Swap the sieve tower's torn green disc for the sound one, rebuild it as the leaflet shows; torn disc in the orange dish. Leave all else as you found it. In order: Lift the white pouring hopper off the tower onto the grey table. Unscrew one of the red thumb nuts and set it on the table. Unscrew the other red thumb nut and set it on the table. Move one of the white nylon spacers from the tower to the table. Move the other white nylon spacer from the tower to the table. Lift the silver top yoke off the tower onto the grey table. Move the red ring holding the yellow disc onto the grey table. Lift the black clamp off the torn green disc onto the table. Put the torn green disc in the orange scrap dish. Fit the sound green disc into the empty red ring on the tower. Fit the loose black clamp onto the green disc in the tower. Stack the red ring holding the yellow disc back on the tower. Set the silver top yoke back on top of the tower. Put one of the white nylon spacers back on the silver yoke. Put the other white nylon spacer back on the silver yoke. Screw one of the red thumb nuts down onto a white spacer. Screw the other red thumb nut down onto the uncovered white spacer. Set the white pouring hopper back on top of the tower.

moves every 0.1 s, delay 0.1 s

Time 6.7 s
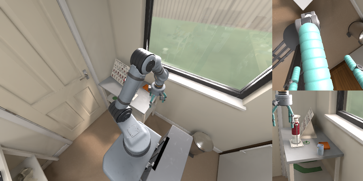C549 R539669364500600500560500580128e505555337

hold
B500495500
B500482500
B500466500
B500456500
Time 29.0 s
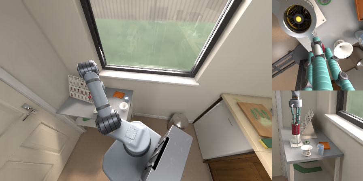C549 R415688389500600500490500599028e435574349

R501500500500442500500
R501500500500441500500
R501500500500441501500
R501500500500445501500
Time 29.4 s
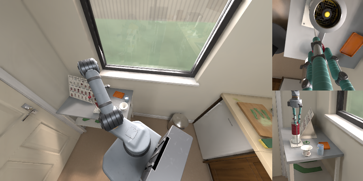C549 R415688389500600500416500555028e436573351

R501500500500466500500
hold
hold
hold
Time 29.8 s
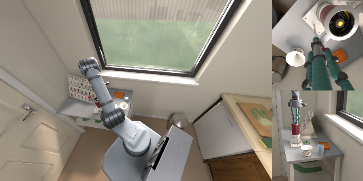C549 R415688388500600500401500516028e436572352

R501500500500525500510e498503496
R501500500500550500508
R500500500500559500500
R499500501500559500500
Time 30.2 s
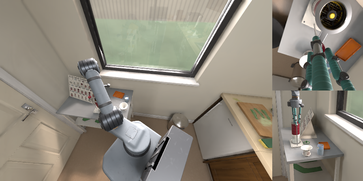C549 R416687389500600500419500559036e436572351

R500500501500559500500
R500500500500558500500
R500500499500559500500
R500500499500559500500
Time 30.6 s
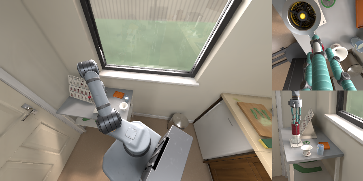C549 R416687389500600500496500600037e435574349

R500500500500559500500
R500500500500558500500
R500500501500560500500e499506493
R500500500500559500500
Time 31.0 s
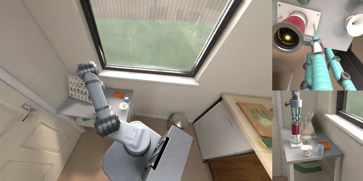C549 R416688389500600500582500557037e434576347

R500500499500559500500
R499500500500558500500
R500500501499559500500
R500500501500559500500
